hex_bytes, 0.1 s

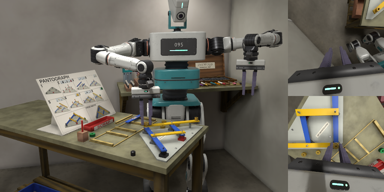R 3 374 1124, 0 100 0, -100 0 -8, 25. L 522 267 1242, 0 100 0, -94 0 33, 31. Base. Camera 435, 0 22 98, 100 2 0

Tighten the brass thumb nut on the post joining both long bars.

80080180080D802860FF2800800800800800800C1A800800800
